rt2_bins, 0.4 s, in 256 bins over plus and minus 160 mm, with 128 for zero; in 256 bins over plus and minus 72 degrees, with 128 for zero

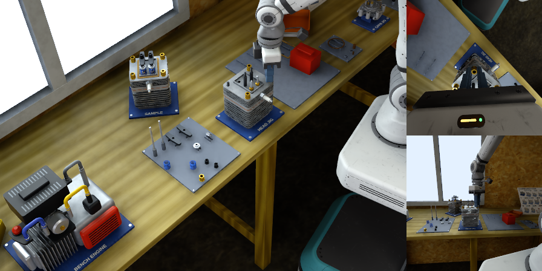R 426 124 149, 0 0 -100, -59 81 0, 12. Base. Camera -150 1203 1247, 41 -53 -74, -83 -56 -6

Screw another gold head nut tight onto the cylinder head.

0 128 128 128 128 128 127 192 128 128 128
